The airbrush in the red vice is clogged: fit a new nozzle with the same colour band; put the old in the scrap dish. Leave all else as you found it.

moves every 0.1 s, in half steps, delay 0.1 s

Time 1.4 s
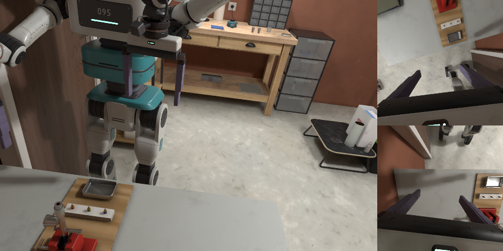C532 R376618392500600500598500478128e362578461 L484588416500600500402500522128e542508461

hold
B500500503
B500500510
B500500519
B500500529
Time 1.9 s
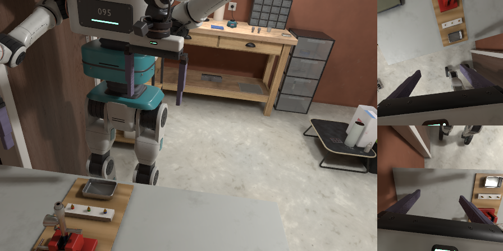C532 R379618391500600500598500480128e363578460 L486588417500600500402500520128e543508463

R502500499 L502500500 B500500538
B500500546
R502500500 L502500500 B500500554
R502500500 B500500561
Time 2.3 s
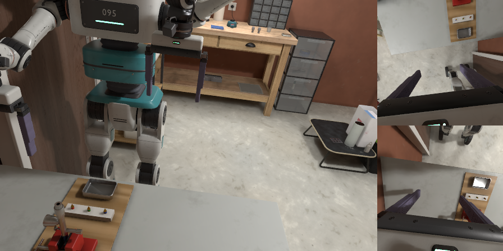C532 R401618383500600500600500495128e376578449 L503588425500600500400500505128e553508480

L501500502 B500500566
B500500571
B500500575
R502500500 B500500577
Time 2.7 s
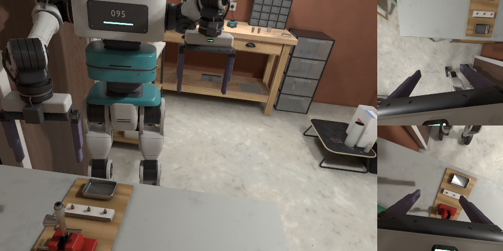C532 R430618379500600500599500514128e390578439 L522588439500600500401500486128e560508499

B500500578
B500500578
B500500576
B500500574
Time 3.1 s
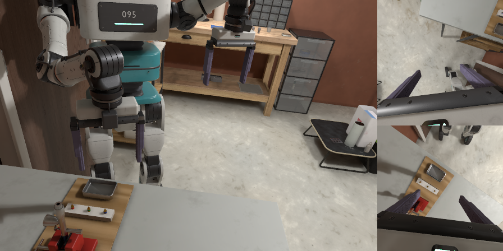C532 R467618381500600500593500537128e414578430 L542588462500600500407500463128e564508529

L500500500 B500500571
B500500566
B500500560
R498500500 B500500553
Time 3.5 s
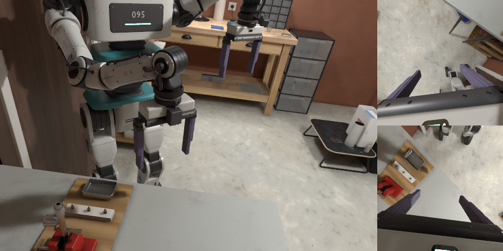C532 R499618390500600500583500556128e437578427 L554588485500600500417500444128e562508556

B500500545
B500500537
R499500498 L499500498 B500500528
B500500519
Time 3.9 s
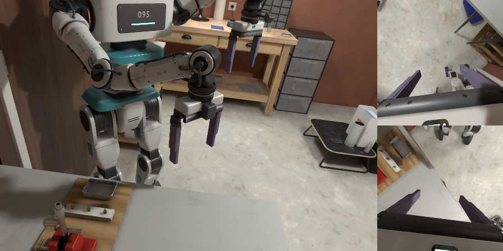C532 R518618400500600500574500568128e454578427 L560588502500600500426500432128e556508576

B500500510
R498500500 L500500498
hold
hold
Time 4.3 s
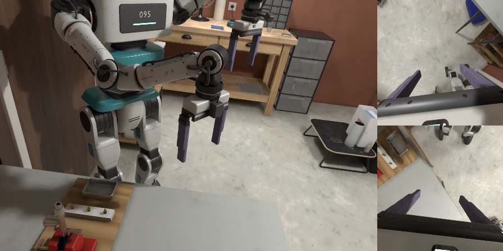C532 R520618401500600500573500569128e455578427 L560588503500600500428500431128e555508577

hold
hold
R500506500 L500506500
R500518500e500518500 L500518500e500518500
R500534500e500536500 L500534500e500536500
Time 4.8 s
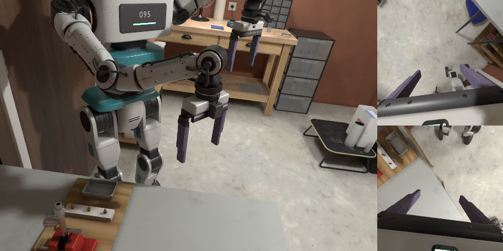C532 R520619401500600500573500569128e455579427 L560589503500600500427500431128e555508577

R500546500e500544500 L500546500e500544500
R500550500e500544502 L500550500e502544500
R500544500e500540500 L500544500e502540500
R500538500e500538500 L500538500e500538500
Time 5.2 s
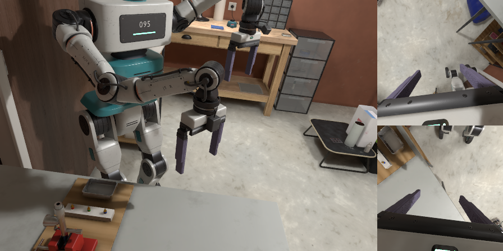C532 R520630401500600500573500569128e455590428 L560600503500600500428500431128e555519577

R500534500e500536500 L500534500e498536500
R500524500e502530499 L500524500e496534501
hold
hold
